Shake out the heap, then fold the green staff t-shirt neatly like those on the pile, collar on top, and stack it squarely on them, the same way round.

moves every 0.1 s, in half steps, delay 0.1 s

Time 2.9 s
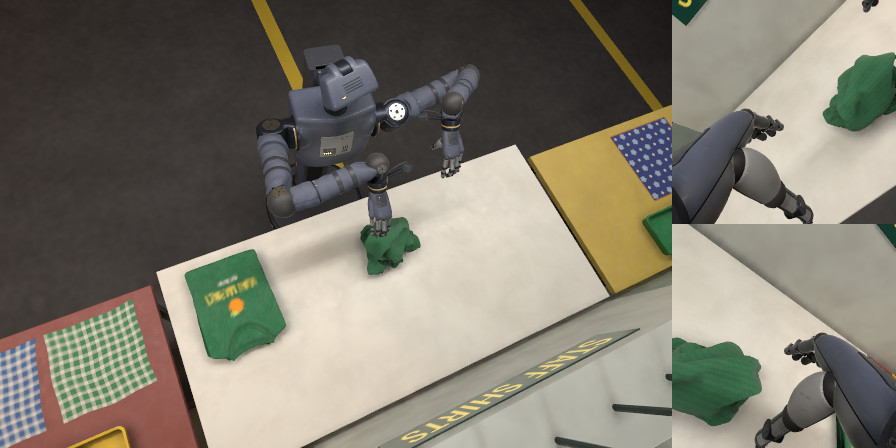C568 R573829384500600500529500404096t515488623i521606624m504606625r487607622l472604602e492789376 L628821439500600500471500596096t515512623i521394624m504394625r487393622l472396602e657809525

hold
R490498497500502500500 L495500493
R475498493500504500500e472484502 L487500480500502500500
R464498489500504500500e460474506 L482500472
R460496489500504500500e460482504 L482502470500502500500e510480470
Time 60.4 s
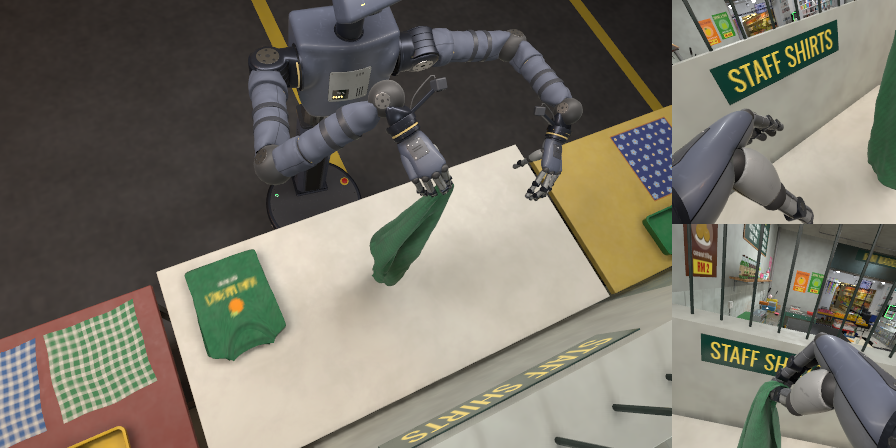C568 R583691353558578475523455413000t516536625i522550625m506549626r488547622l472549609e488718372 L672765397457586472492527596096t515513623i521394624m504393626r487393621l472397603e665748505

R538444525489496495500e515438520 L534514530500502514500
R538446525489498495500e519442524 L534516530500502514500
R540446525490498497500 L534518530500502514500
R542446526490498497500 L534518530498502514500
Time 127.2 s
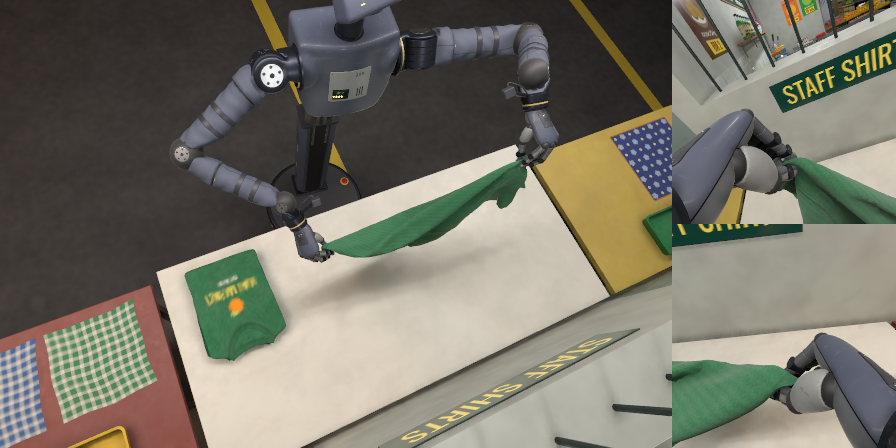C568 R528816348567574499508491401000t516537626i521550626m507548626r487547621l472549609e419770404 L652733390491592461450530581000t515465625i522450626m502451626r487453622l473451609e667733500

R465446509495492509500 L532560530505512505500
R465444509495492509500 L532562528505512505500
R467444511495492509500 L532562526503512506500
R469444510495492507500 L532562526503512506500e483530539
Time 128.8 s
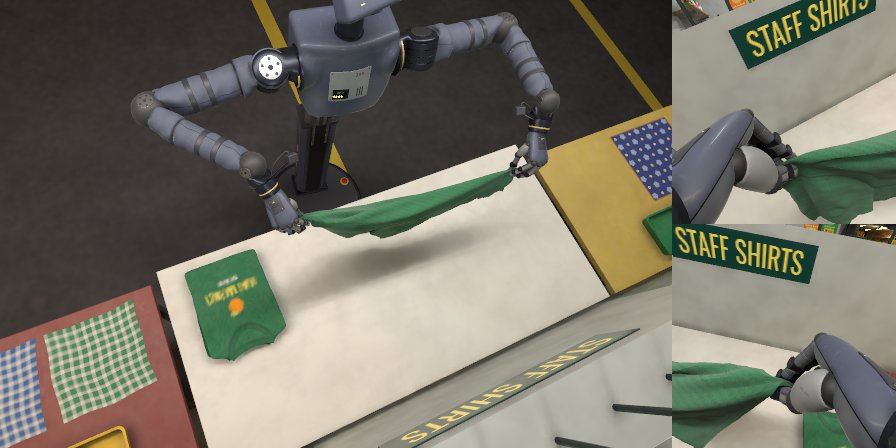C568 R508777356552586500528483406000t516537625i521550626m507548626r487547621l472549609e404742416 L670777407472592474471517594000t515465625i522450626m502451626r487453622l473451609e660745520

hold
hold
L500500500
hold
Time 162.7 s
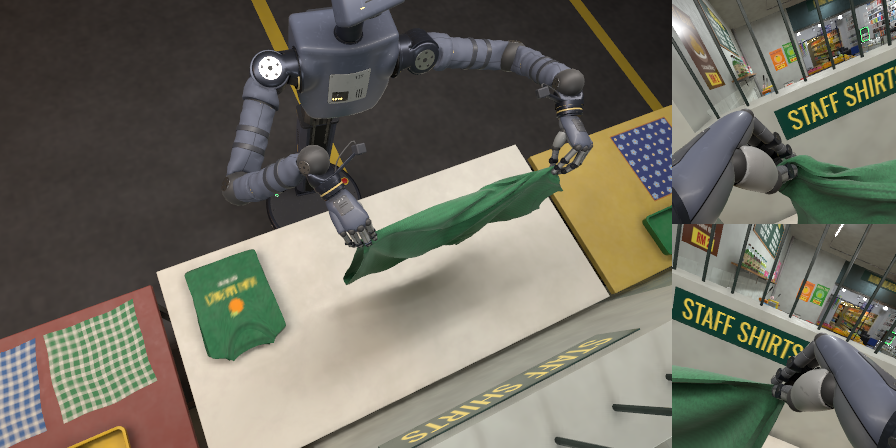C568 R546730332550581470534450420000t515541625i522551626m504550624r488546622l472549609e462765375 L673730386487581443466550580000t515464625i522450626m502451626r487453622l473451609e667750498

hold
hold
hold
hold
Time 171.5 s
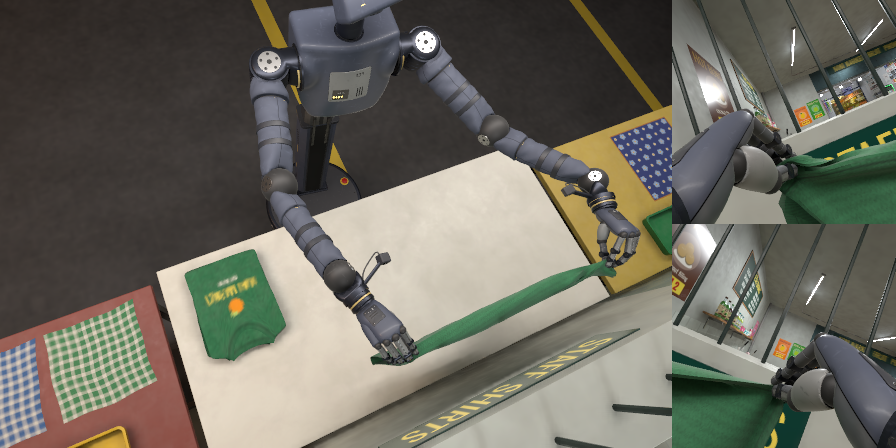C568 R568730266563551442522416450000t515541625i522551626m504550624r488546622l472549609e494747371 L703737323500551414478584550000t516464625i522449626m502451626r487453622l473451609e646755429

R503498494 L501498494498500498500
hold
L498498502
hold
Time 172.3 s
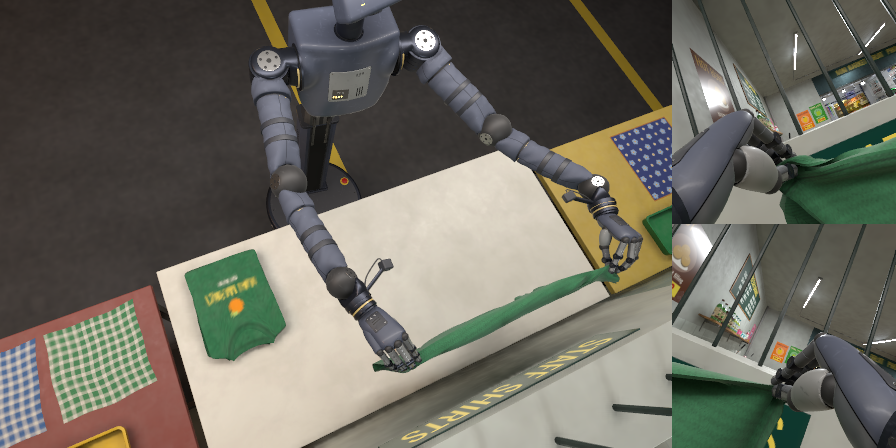C568 R569730264563550441521415451000t515541625i522551626m504550624r488546622l472549609e496746371 L703738321500550413479585549000t516464625i522449626m502451626r487453622l473451609e646753428

hold
hold
R498502500 L500500500
R498512500e494508499 L500510500e500510500
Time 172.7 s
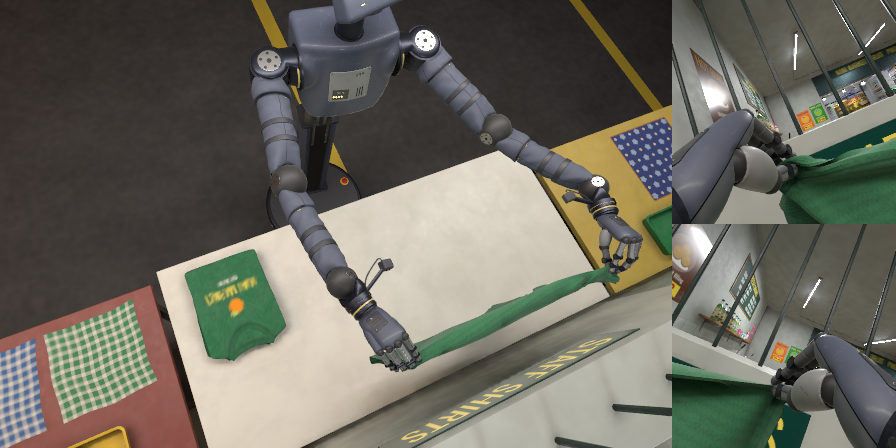C568 R569730264563550441521415451000t515541625i522551626m504550624r488546622l472549609e496746371 L703738321500550413479585548000t516464625i522449626m502451626r487453622l473451609e646753428

R500526502e494524499 L500526502e500528500
R498538500e498538500 L500540502e500542502
R500548500e500546500 L500548500e500546500
R500552500e500550500 L500552500e500548500
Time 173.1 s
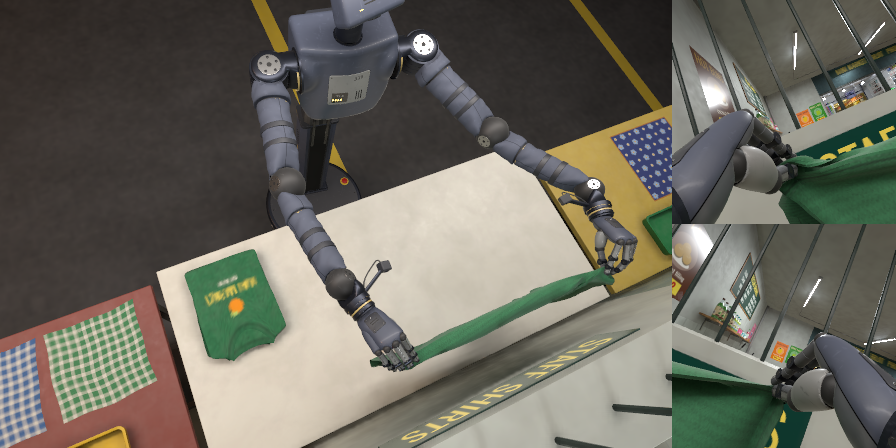C568 R569739264563550441521415451000t515541625i522551626m504550624r488546622l472549609e495754371 L704746322500550413479585548000t516464625i522449626m502451626r487453622l473451609e646761429

R498548500e500548500 L498546500e500546500
R498540502e500542500 L498538502e500542500
R498536502e500538500 L498536502e500538500
R498534502e500536500 L498536502e500536500
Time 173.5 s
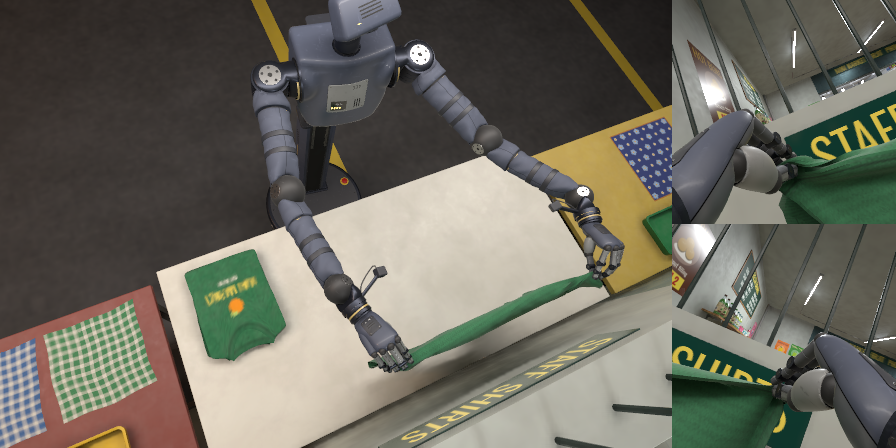C568 R569749264563550441521415451000t515541625i522551626m504550624r488546622l472549609e495763371 L703756321500549413479585548000t516464625i522449626m502451626r487453622l473451609e646770429

R500532500e500532500 L500532502e500532500
R500532500e500534500 L500532500e500534500
R498536500e500540500 L500538500e500538500
R498536500e500540500 L500536502e500538500
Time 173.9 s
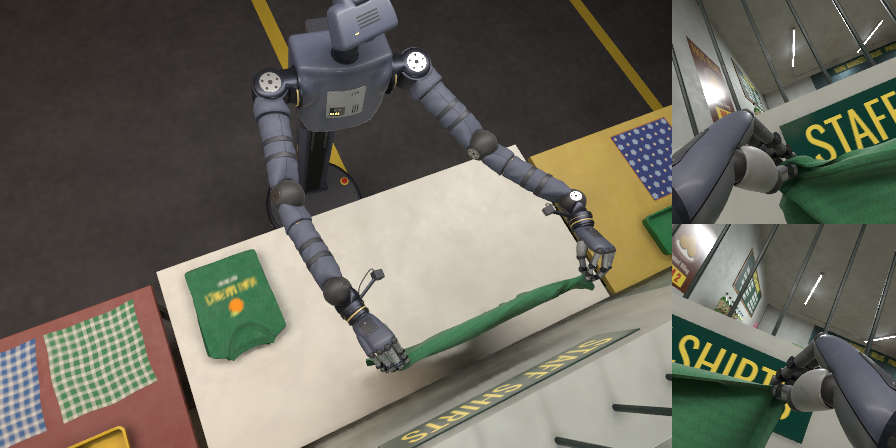C568 R569755264563550440521415451000t515541625i522551626m504550624r488546622l472549609e496771371 L703763321500550413479585549000t516464625i522449626m502451626r487453622l473451609e646778428

R500526502e500530498 L500524502e502532500
hold
hold
hold
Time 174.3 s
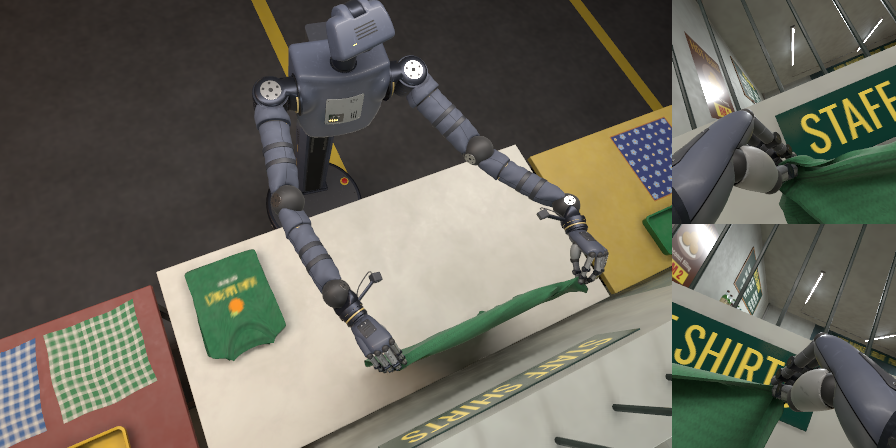C568 R569760264563550441521415451000t515541625i522551626m504550624r488546622l472549609e496775371 L704767321500550413479585548000t516464625i522449626m502451626r487453622l473451609e646782428

L498502502
hold
hold
hold
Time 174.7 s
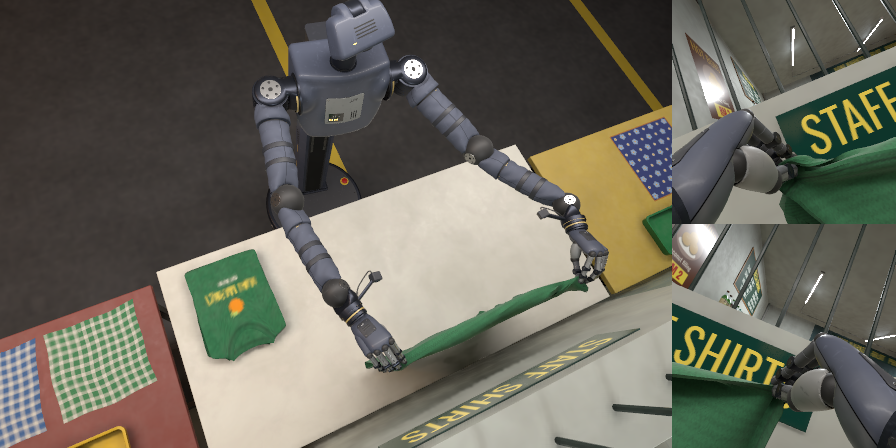C568 R569760264563550441521415451000t515541625i522551626m504550624r488546622l472549609e495775371 L703768321500550413479585548000t516464625i522449626m502451626r487453622l473451609e646782428

R498500500
L498498502
hold
hold
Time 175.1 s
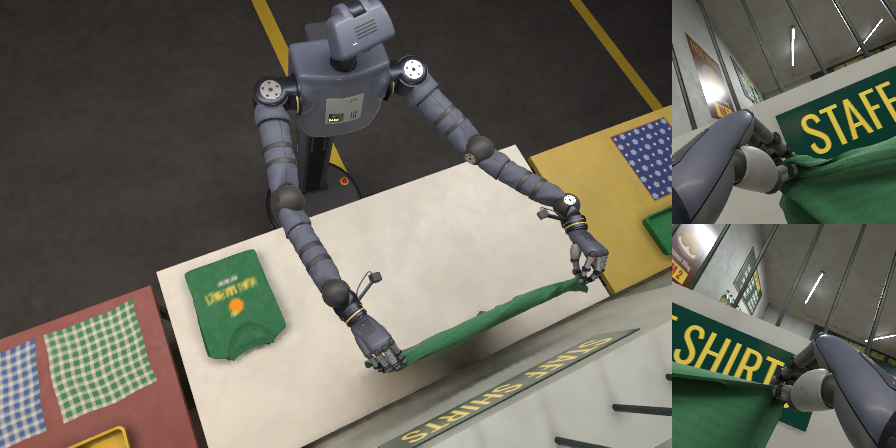C568 R569760264563550441521415451000t515541625i522551626m504550624r488546622l472549609e496775371 L703768321500550413479585548000t516464625i522449626m502451626r487453622l473451609e646782428

hold
hold
hold
hold
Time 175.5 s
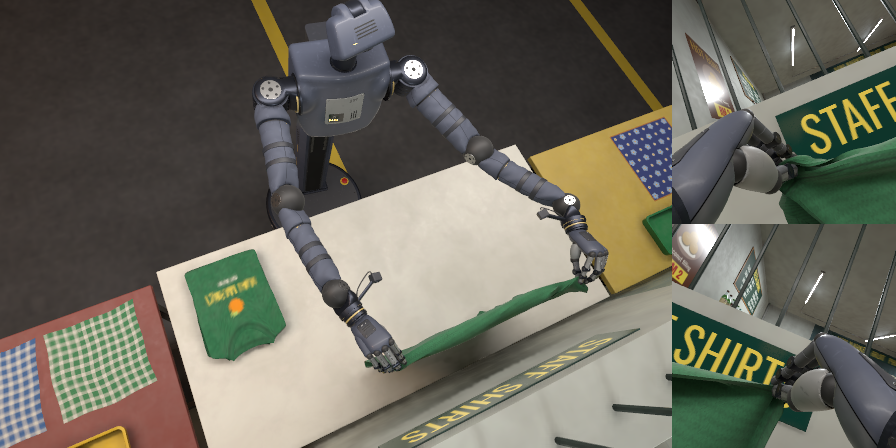C568 R569760264563550441521415451000t515541625i522551626m504550624r488546622l472549609e496775371 L703768321500550413479585548000t516464625i522449626m502451626r487453622l473451609e646782428

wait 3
R496498503 L499498504
R492498513 L496498513502500500500
R487504526502500502500e451530495 L489500524
R486506532e451536499 L484498531502500502500
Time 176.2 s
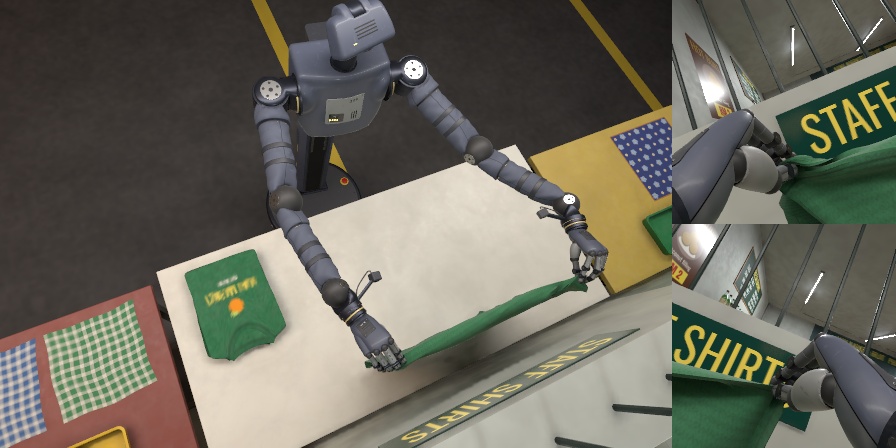C568 R568760265563550441521415451000t515541625i522551626m504550624r488546622l472549609e490778370 L703768323500550414479584549000t516464625i522449626m502451626r487453622l473451609e646788431

R486504532502500502500 L484498531502500502500
R482506543504500501500 L483500539504500501500
R475512554506500501500 L477504552506500503500
R472514558506500503500 L472504558506502503500
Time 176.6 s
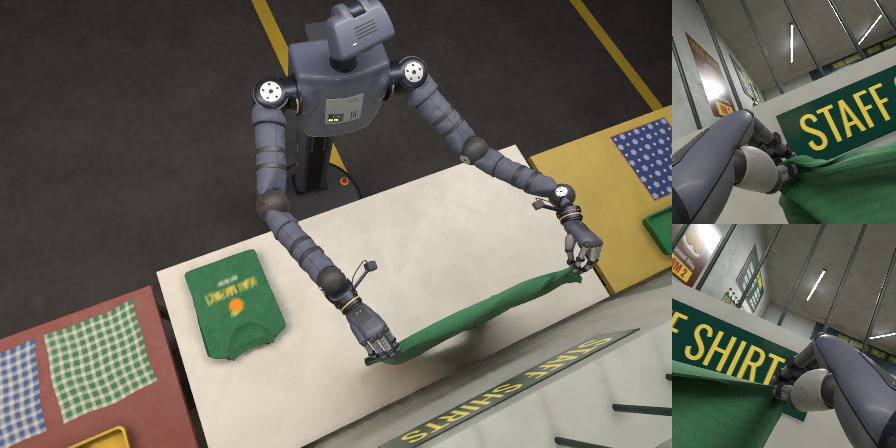C568 R564763276562553442522418448000t515541625i522551626m504550624r488546622l472549609e482790372 L699768333500554416477582552000t516464625i522449626m502451626r487453622l473451609e648798439

R470512561506500503500 L472504558504502501500
R470514561506500503500 L474506558504500501500
R474518558506500503500 L476506556506500503500
R476522556506498503500 L476508556507502505500
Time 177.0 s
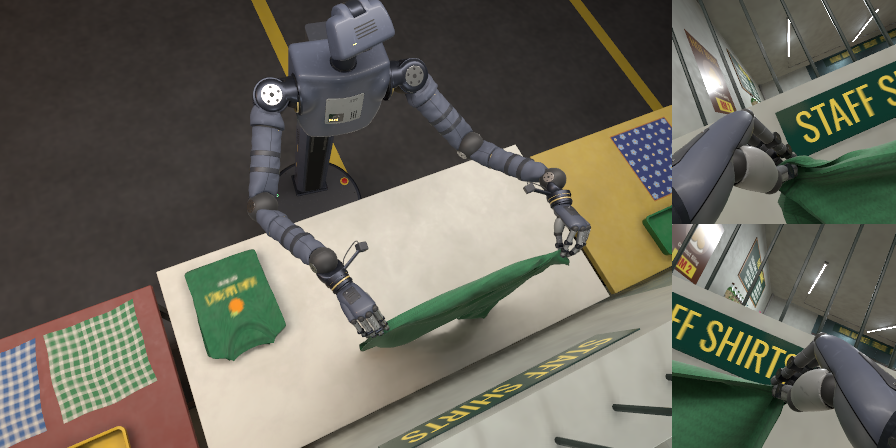C568 R558766287560557444524420445000t515541625i522551626m504550624r488546622l472549609e474801376 L693770344499557418476580555000t516464625i522449626m502451626r487453622l473451609e651807451

R476522556508498503500 L478512556506502503500
R476524556508500503500 L475516554508502503500
R476526556506500503500 L477518554508500503500
R476530556507498505500 L477524554506500503500
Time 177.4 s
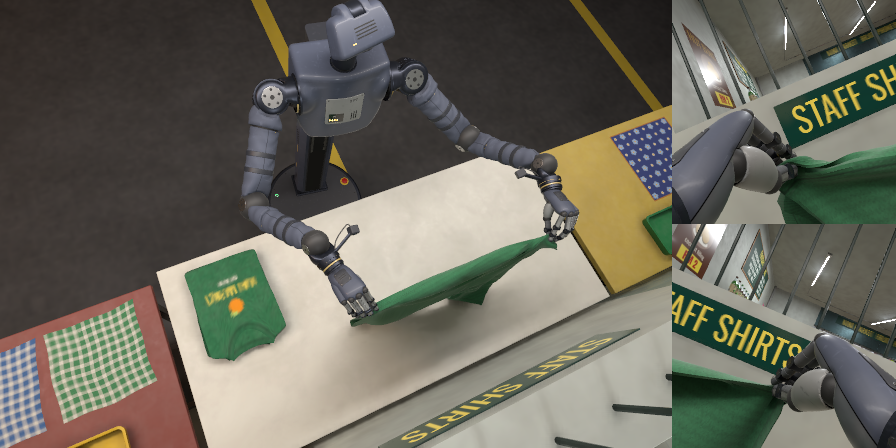C568 R553771300559561447525424440000t515541625i522551626m504550624r488546622l472549609e466809381 L688773356497561421475576560000t516464625i522449626m502451626r487453622l473451609e652813462

R475532554509498505500e459522522 L477526552507500505500
R475534554508500503500e461522524 L477530550509502505500
R477534552506500503500 L479530549508502503500
R485522534 L487520534
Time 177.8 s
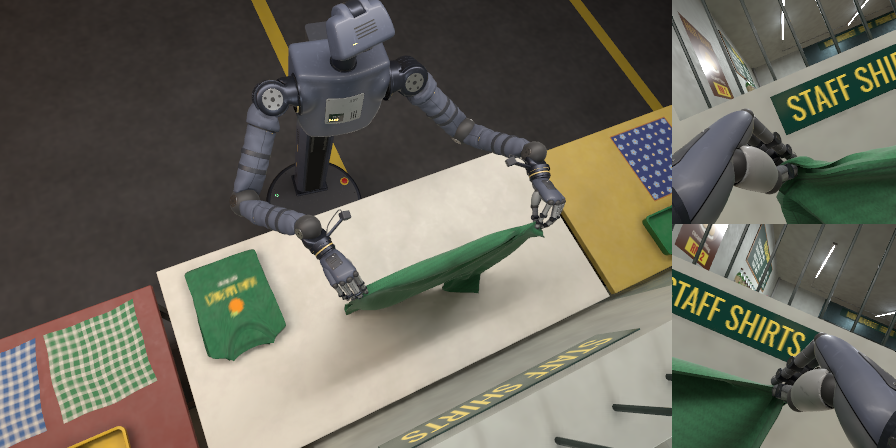C568 R547779313558565451527428436000t515541625i522551626m504550624r488546622l472549609e458815387 L683780369495566425473571565000t516464625i522449626m502451626r487453622l473451609e650818473

R496508513502498502500 L496508513
L500502500
hold
hold
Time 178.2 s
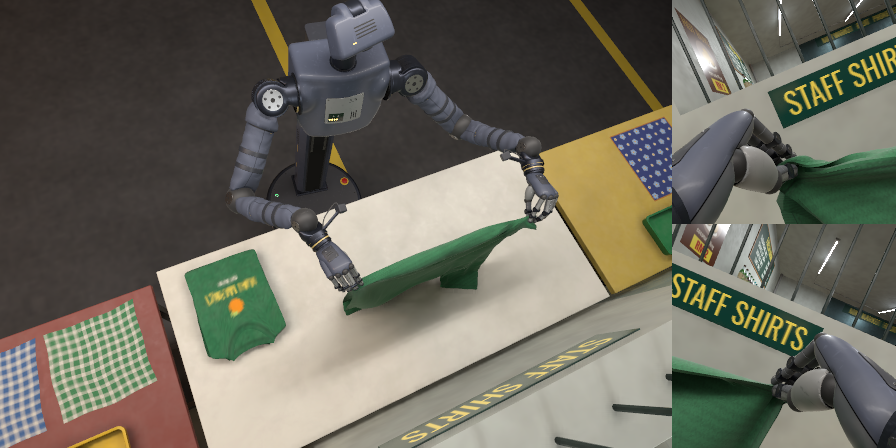C568 R546780315558566452528429436000t515541625i522551626m504550624r488546622l472549609e457815387 L682781371495566425472571565000t516464625i522449626m502451626r487453622l473451609e650819475

hold
hold
L500498502
hold
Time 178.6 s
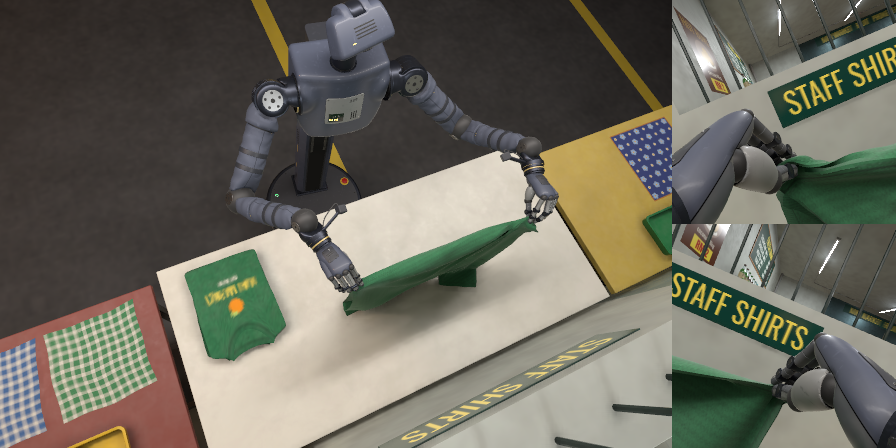C568 R546780315558566452528429436000t515541625i522551626m504550624r488546622l472549609e457815387 L682781371495566425473571565000t516464625i522449626m502451626r487453622l473451609e650819475

hold
hold
L498498502
hold
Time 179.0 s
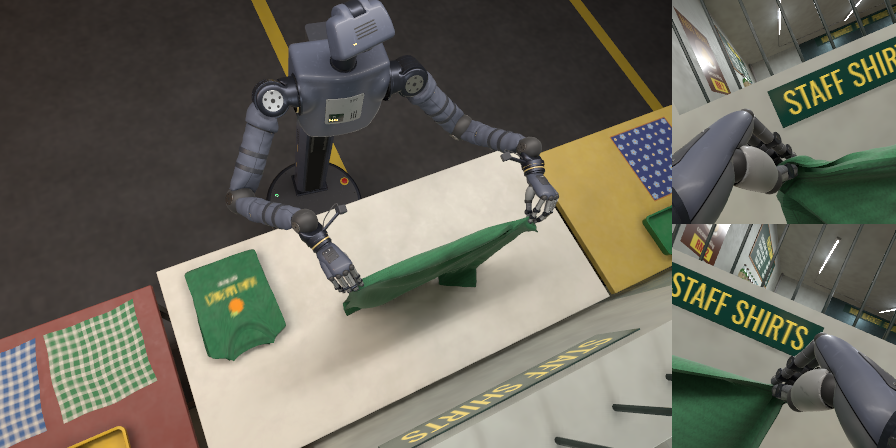C568 R546780315558566452528429436000t515541625i522551626m504550624r488546622l472549609e457815387 L682781371495566425473571565000t516464625i522449626m502451626r487453622l473451609e650819475

hold
hold
hold
hold
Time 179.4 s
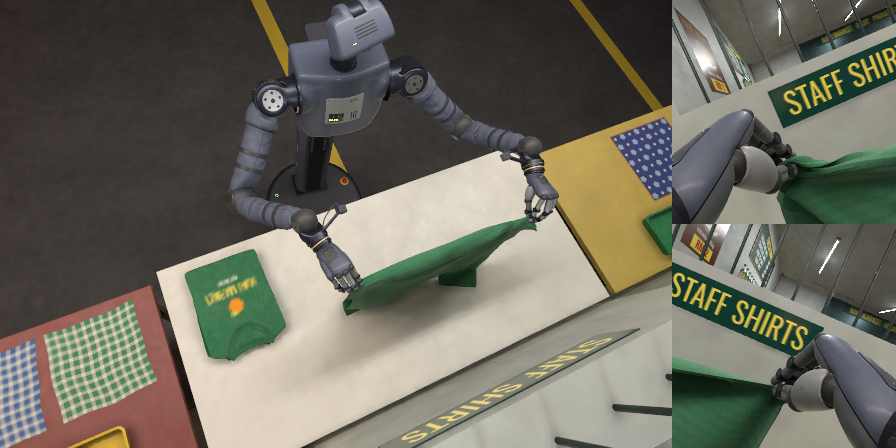C568 R546780315558566452528429436000t515541625i522551626m504550624r488546622l472549609e457815387 L682781371495567425473571565000t516464625i522449626m502451626r487453622l473451609e650819475

hold
hold
hold
hold
hold
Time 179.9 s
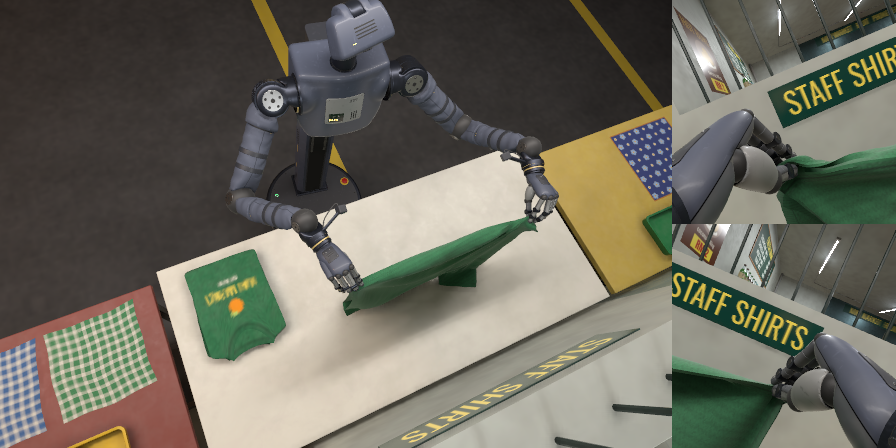C568 R546780315558566452528429436000t515541625i522551626m504550624r488546622l472549609e457815387 L682781371495567425473571565000t516464625i522449626m502451626r487453622l473451609e650819475

hold
hold
hold
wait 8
R498468498500502498500 L500468500498500500500
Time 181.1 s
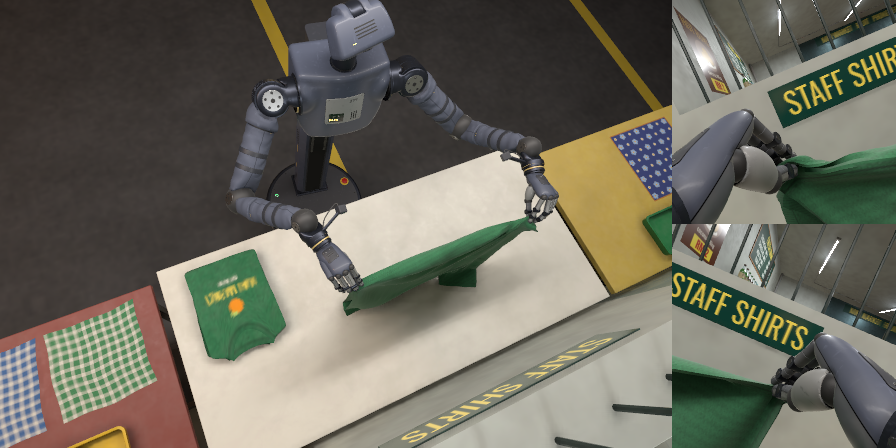C568 R546780315558566452528429436000t515541625i522551626m504550624r488546622l472549609e457815387 L682781371495567425473571565000t516464625i522449626m502451626r487453622l473451609e650819475

R500436498498502498500 L500436502
R500424498496500499500 L500422502496500499500
R500428498496500499500 L500424502496500499500
R500426498495500497500 L500426502496500499500e519466475
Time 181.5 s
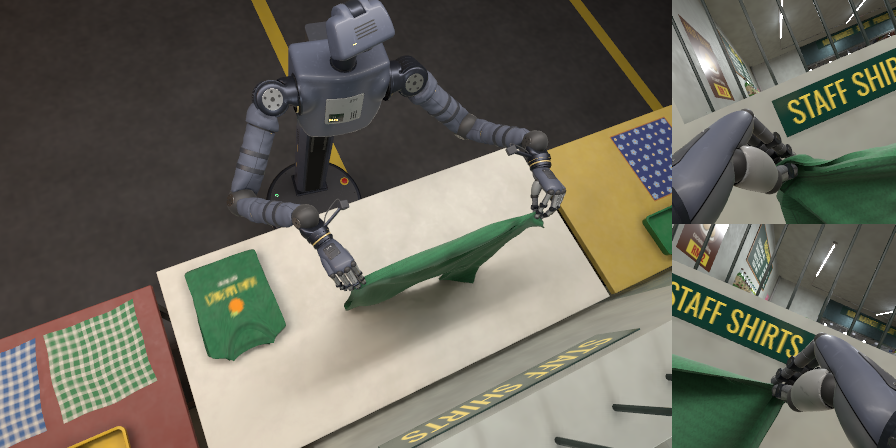C568 R546766314558564450527427437000t515541625i522551626m504550624r488546622l472549609e460808382 L682766371496565424473573563000t516464625i522449626m502451626r487453622l473451609e655811471

R502426498495500497500 L500426502496500499500
R501428496496500499500 L498426500496500499500
R499426496496500499500 L498424502494500499500
R500426500495500497500 L500424502494500499500
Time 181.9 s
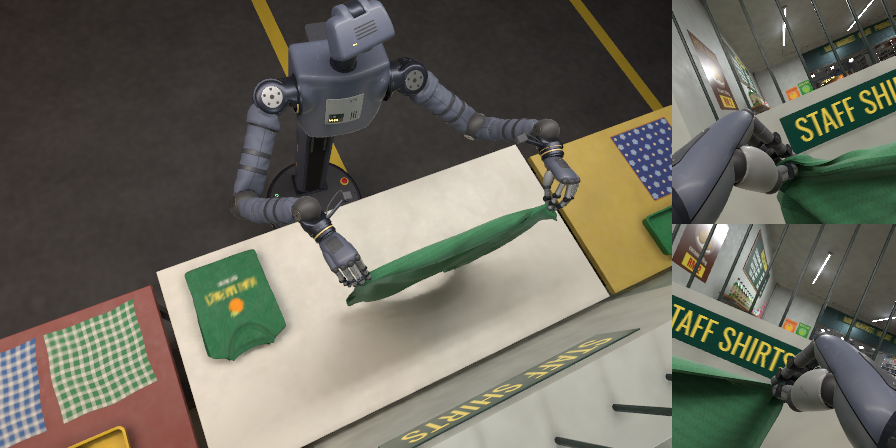C568 R547751313559562448526425439000t515541625i522551626m504550624r488546622l472549609e464799376 L682752371496563422474574561000t516464625i522449626m502451626r487453622l473451609e659802466

R500432500 L500430502496500499500
R500458498 L500456502
hold
hold
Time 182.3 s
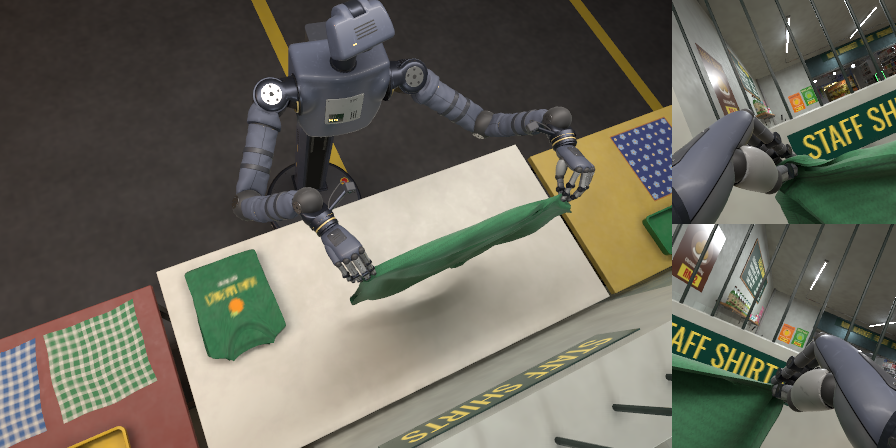C568 R547740313560561448525424440000t515541625i522551626m504550624r488546622l472549609e466793373 L682740371497561421474576560000t516464625i522449626m502451626r487453622l473451609e661796463

hold
hold
R501500494498500498500 L501498494
R520500455496500499500 L520498455496500499500
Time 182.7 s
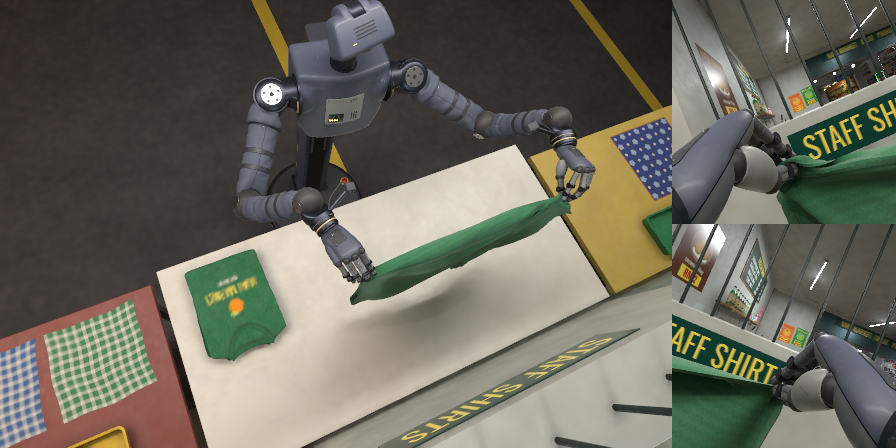C568 R547740312560560447525423441000t515541625i522551626m504550624r488546622l472549609e467793374 L682740370497561421474576559000t516464625i522449626m502451626r487453622l473451609e661796463

R540500410494500497500 L540500412492500497500
R549502386492500497500 L551504386491500495500
R550508384492500497500 L552508382491498495500
R547510390491500495500 L549512390491498495500
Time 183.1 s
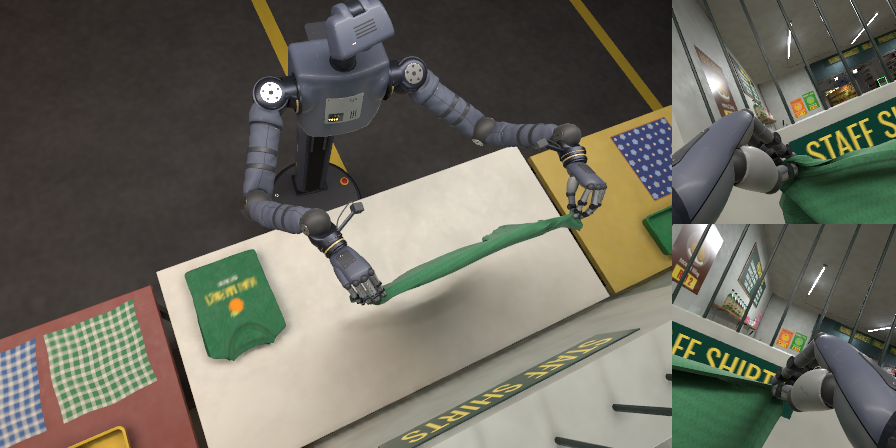C568 R555740293561557445524420444000t515541625i522551626m504550624r488546622l472549609e478786371 L691740351497557418476580556000t516464625i522449626m502451626r487453622l473451609e657790447

R544516399491502495500 L545516401491498495500
R533530421491502495500 L536528422492498497500
R526544442492500497500 L528544440494498497500
R523550448494500497500 L525552450494498497500
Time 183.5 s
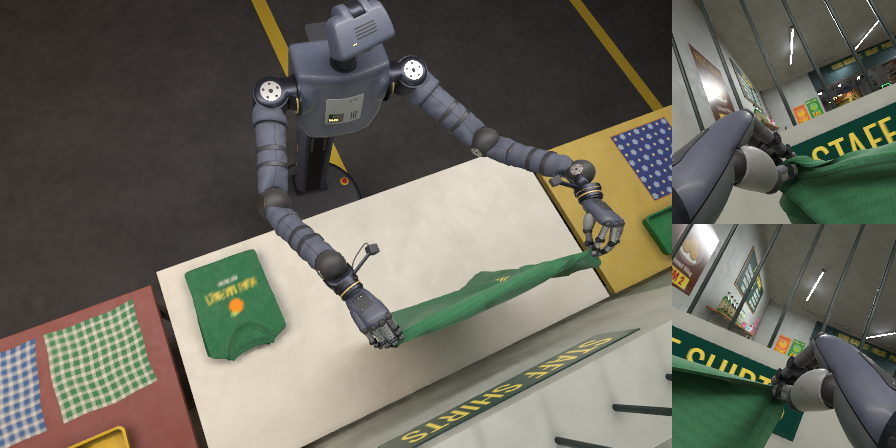C568 R564746273563552442522417449000t515541625i522551626m504550624r488546622l472549609e489778370 L699746331499552415478583551000t516464625i522449626m502451626r487453622l473451609e650781434

R512566468495502497500e516504500 L514568468
R493600507500502500500 L497600505500498500500
R479628537504502501500 L485626534504498501500
R475630554504500501500 L476630548504500501500
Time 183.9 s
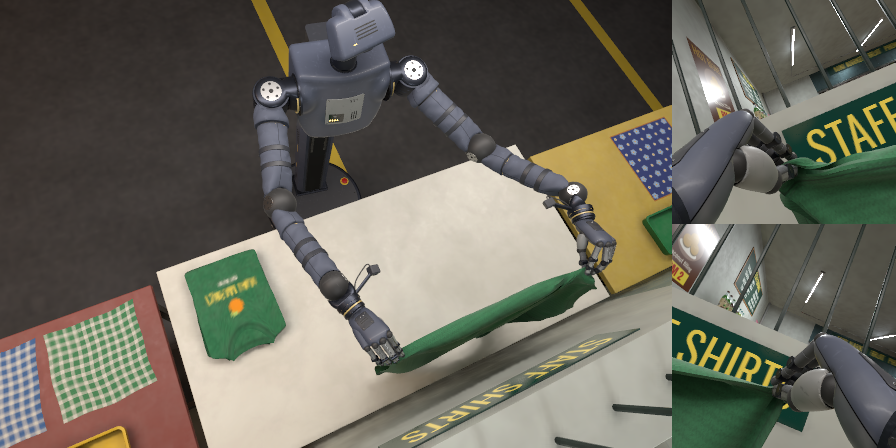C568 R566765270562552441522416450000t515541625i522551626m504550624r488546622l472549609e486791372 L701765327500552414478584550000t516464625i522449626m502451626r487453622l473451609e648794436

R469624579508500503500 L469624569506500503500e486620575
R458622601513500504500 L460622592511500507500e482618600
R446612619513500506500 L453612610513502508500e482604618
R442596631515500506500 L446596621515502508500e480584628
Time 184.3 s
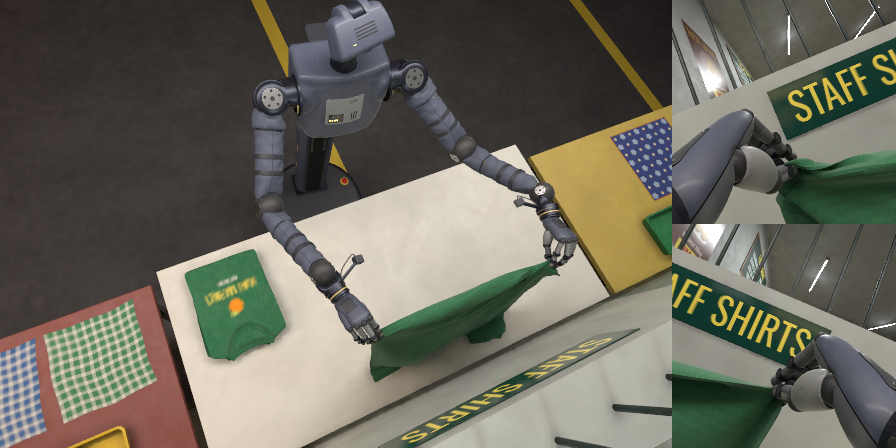C568 R556796292560558445524421443000t515541625i522551626m504550624r488546622l472549609e475821388 L693796347498558419475578557000t516464625i522449626m502451626r487453622l473451609e645819457

R440582634517500506500 L443580623517502508500
R441570629517498508500 L446570617517502508500
R446564621519498509500 L451564608517502508500
R451560610519498507500 L455556597517502508500
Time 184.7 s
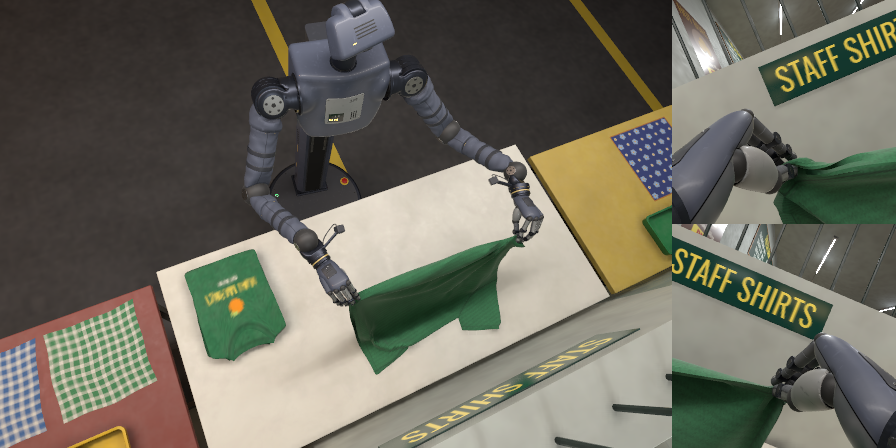C568 R545811317558566452527429435000t515541625i522551626m504550624r488546622l472549609e462837409 L682811370495567426471571565000t516464625i522449626m502451626r487453622l473451609e639831484

R454554603517500508500 L458552591518502510500
R457548599515500508500 L461546584515502508500
R462540586513498506500 L464540578513500506500e461512566
R468536573511498505500 L469536569511500505500
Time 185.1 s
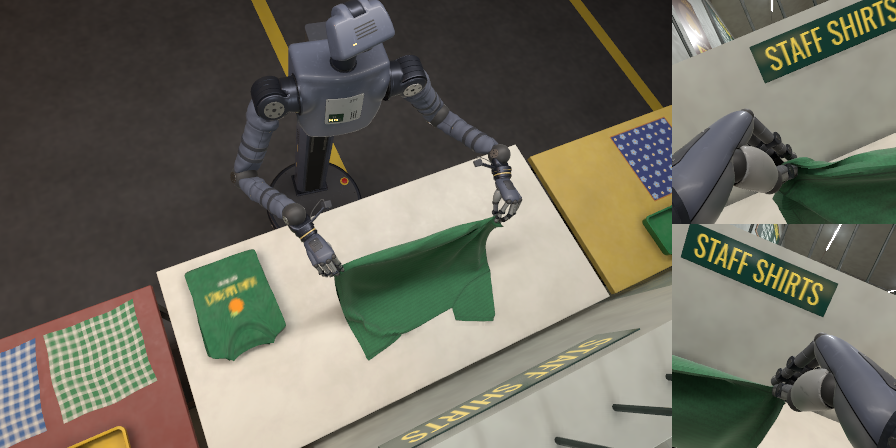C568 R536823340554574460530439427000t515542625i522551626m504550624r488546622l472549609e450842427 L674822390492574434468561572000t516464625i522449626m502451626r487453622l473451609e631834502

R479526549508500503500 L478526547507502505500
R491512521 L491512521505502503500
hold
hold
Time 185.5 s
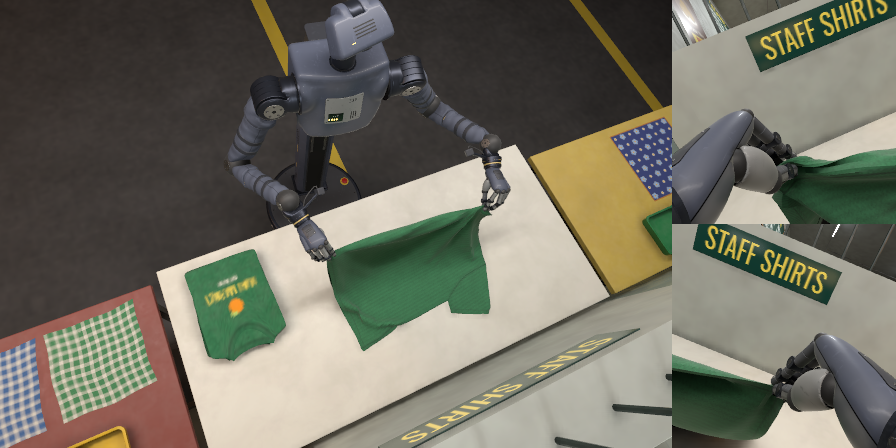C568 R532827349553576463531442425000t515542624i522551626m504550624r488546622l472549609e447842434 L670827399490577437467557575000t516464625i522449626m502451626r487453622l473451609e628835508

hold
L498498500
hold
R500500500 L498500498
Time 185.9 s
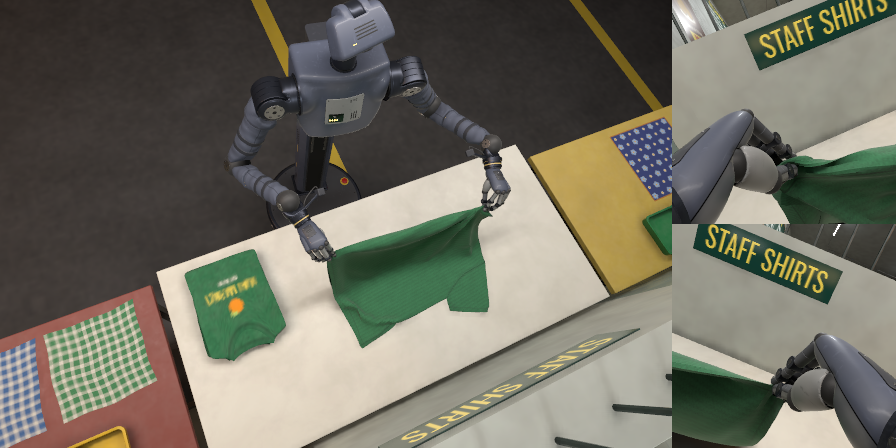C568 R532827349553577464531442425000t515542624i522551626m504550624r488546622l472549609e447842433 L670827399489577437467557575000t516464625i522449626m502451626r487453622l473451609e628835508

hold
hold
hold
hold
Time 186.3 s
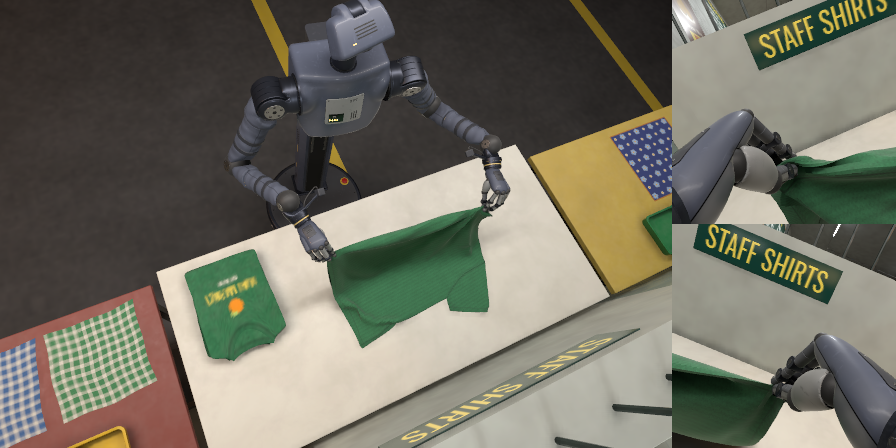C568 R532827349553577464532443424000t515542624i522551626m504550624r488546622l472549609e447842433 L670827398489577437467557575000t516464625i522449626m502451626r487453622l473451609e628835508

hold
hold
hold
hold
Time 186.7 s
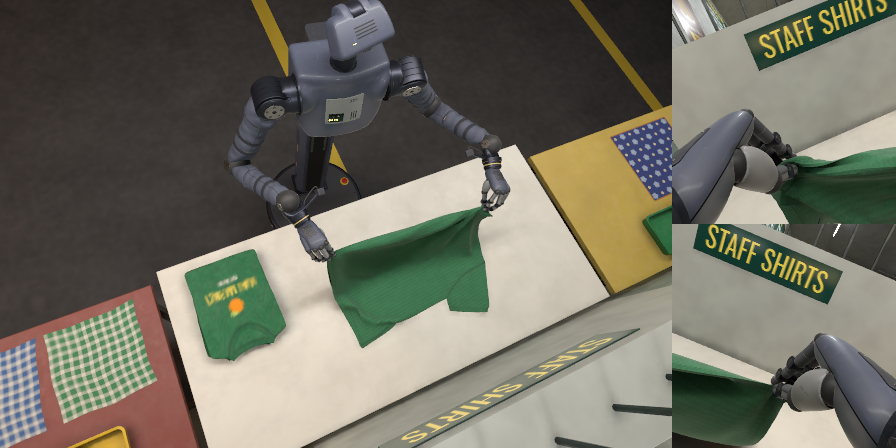C568 R532827349553577464532442425000t515542624i522551626m504550624r488546622l472549609e447842433 L670827398489577437467557575000t516464625i522449626m502451626r487453622l473451609e628835508

hold
hold
hold
hold
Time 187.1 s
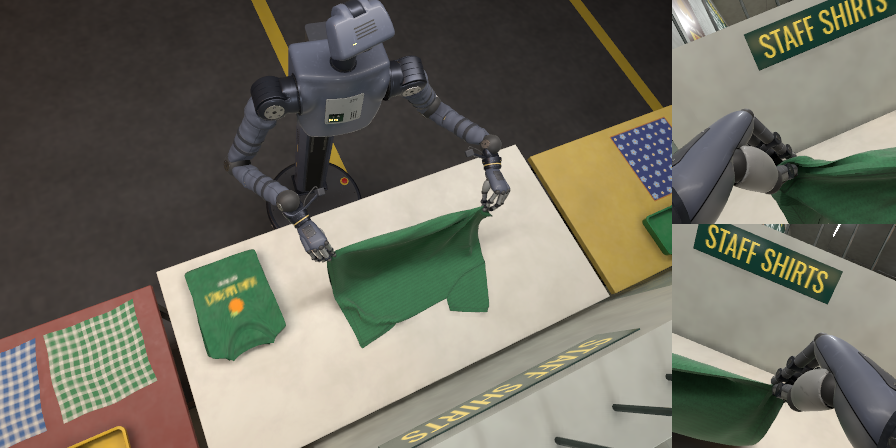C568 R532827349553577464532442425000t515542624i522551626m504550624r488546622l472549609e447842433 L670827398489577437467557575000t516464625i522449626m502451626r487453622l473451609e628835508

hold
hold
hold
hold
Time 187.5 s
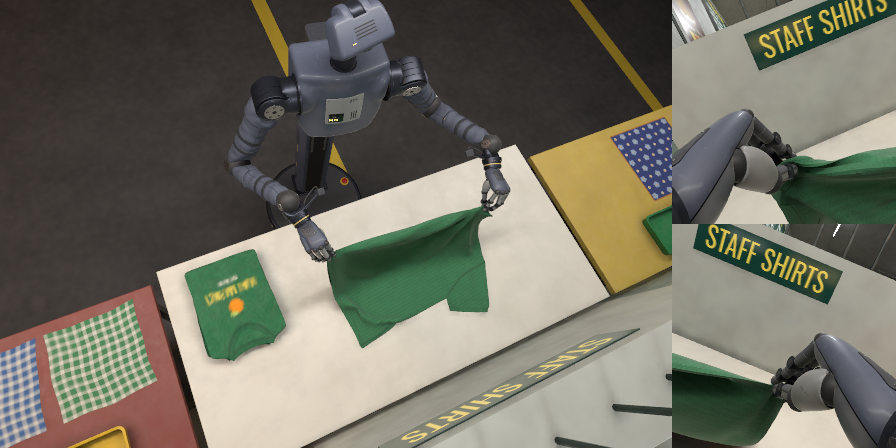C568 R532827349553577464532442425000t515542624i522551626m504550624r488546622l472549609e447842433 L670827398489577437467557575000t516464625i522449626m502451626r487453622l473451609e628835508

hold
hold
hold
hold
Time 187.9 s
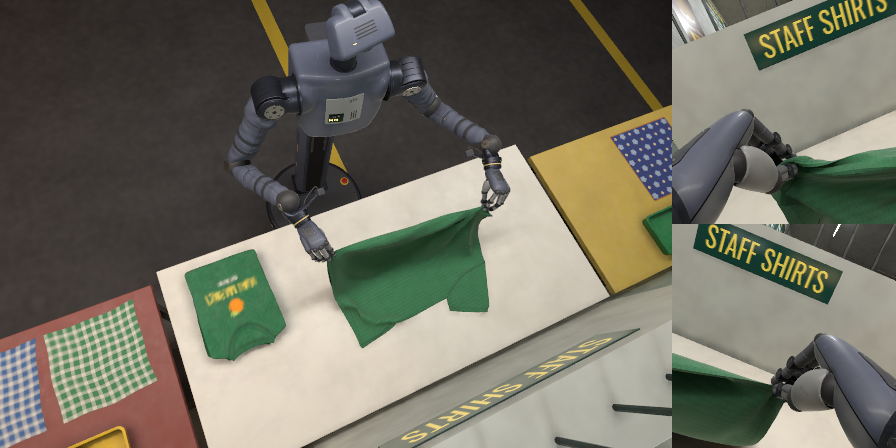C568 R532827349553577464532442425000t515542624i522551626m504550624r488546622l472549609e447842433 L670827398489577437467557575000t516464625i522449626m502451626r487453622l473451609e628835508

hold
hold
R489510524506500503500 L493508521504500501500
R476520546511500507500 L485518540506500503500
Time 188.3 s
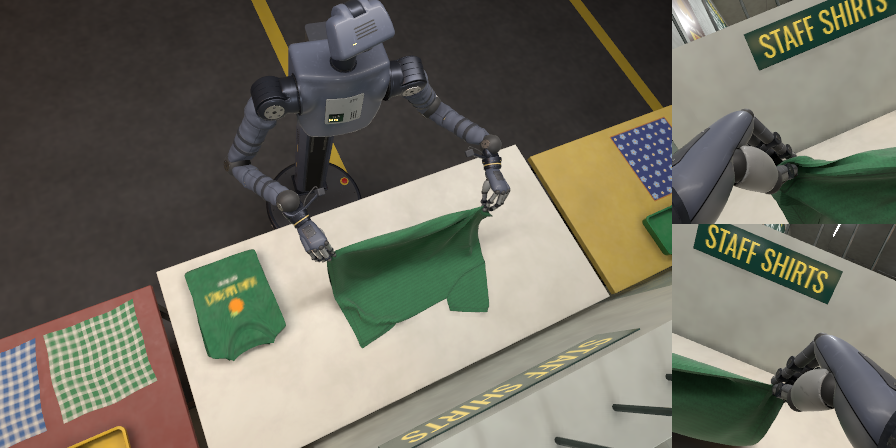C568 R532828349553577464532443424000t515542624i522551626m504550624r488546622l472549609e446842435 L670828399489577438467557576000t516464625i522449626m502451626r487453622l473451609e627835509

R472524556513498506500 L480520547508500503500
R474526556513498506500 L478520547508500503500
R475528552513500506500 L482524545508500503500
R477530550513500506500 L483528541509500505500
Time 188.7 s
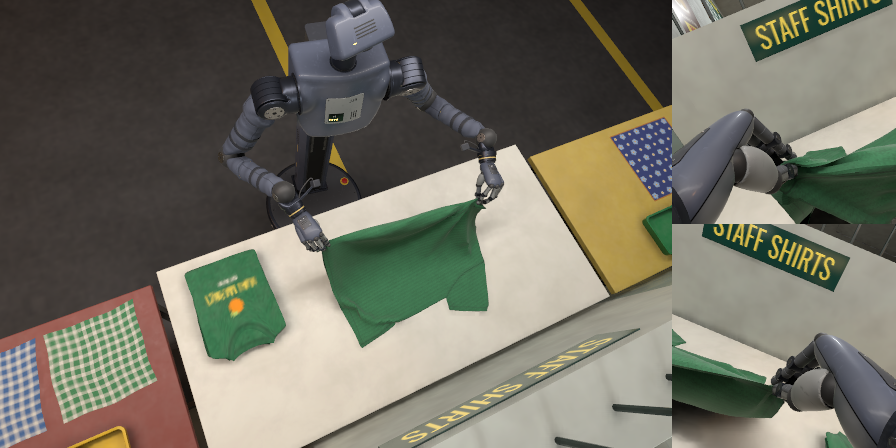C568 R526833362549583472535452419000t515543624i522551626m504550624r488546622l472549609e439840444 L665833409488581442466551579000t516464625i522449626m502451626r487453622l473451609e621834518

R479530549515500506500 L483528541509500505500
R479530551515500506500 L482528541509500505500
R479532551515500508500 L482528541509502505500
R479534549515500508500 L481530539511502505500
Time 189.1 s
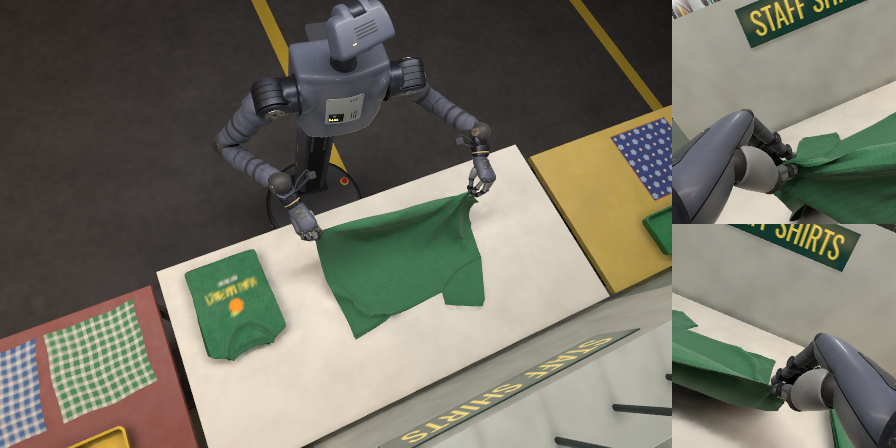C568 R521841375545588483537465414000t515543624i522551626m504550624r488546622l472549609e434837454 L661840420485584449464544582000t516464625i522449626m502451626r487453622l473451609e615833525

R481536549515500506500 L483532539510500503500
R482534545513500506500 L485530534508500503500
R490522528509500505500 L491520521
hold
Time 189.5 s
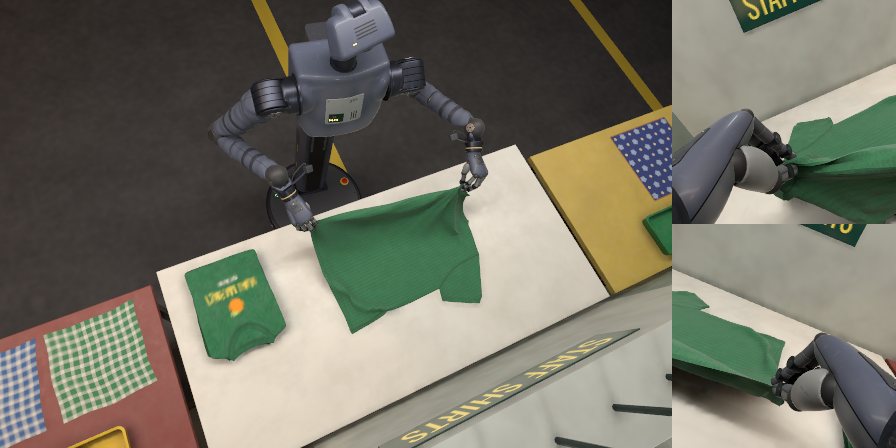C568 R517848384541591491538474411000t515543624i522551626m504550624r488546622l472549609e431834462 L658846427483587453464538585000t516464625i522449626m502451626r487453622l473451609e611831530

R500500500 L500500500
hold
hold
hold
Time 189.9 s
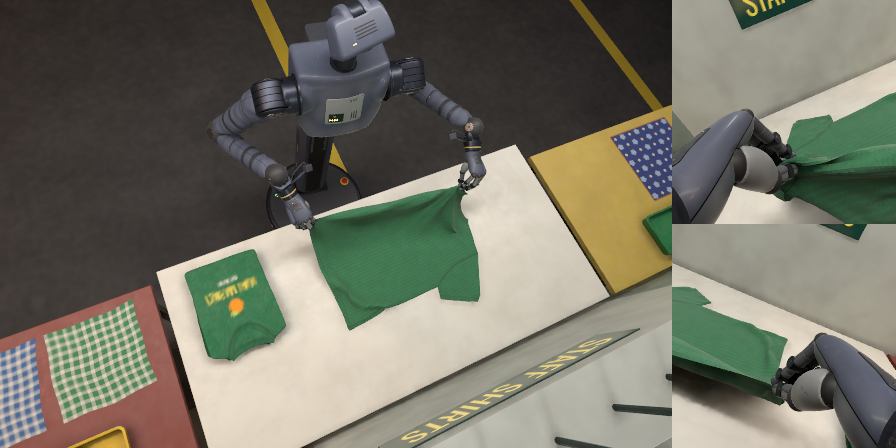C568 R517848384541591491538474411000t515543624i522551626m504550624r488546622l472549609e431834462 L658846427483587454464538585000t516464625i522449626m502451626r487453622l473451609e610831530

R500500500 L500500500
R500502498 L502502500
hold
hold
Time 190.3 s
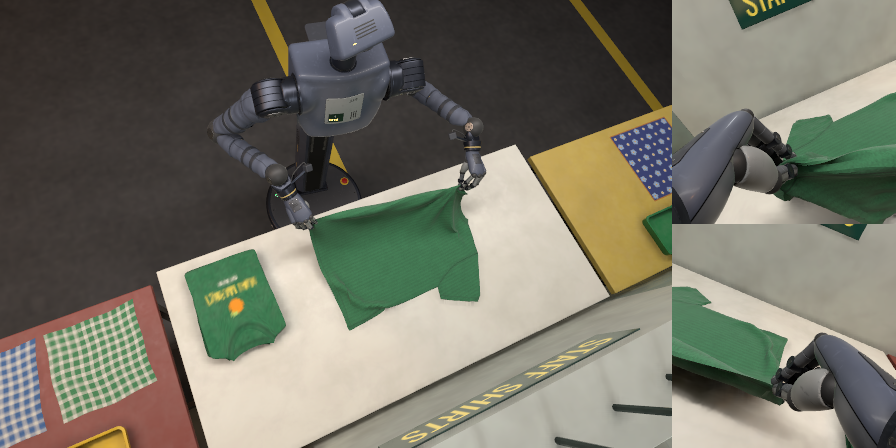C568 R517849384541591491538474411000t515543624i522551626m504550624r488546622l472549609e431834461 L658846427483587454464538585000t516464625i522449626m502451626r487453622l473451609e610831530

hold
hold
hold
hold
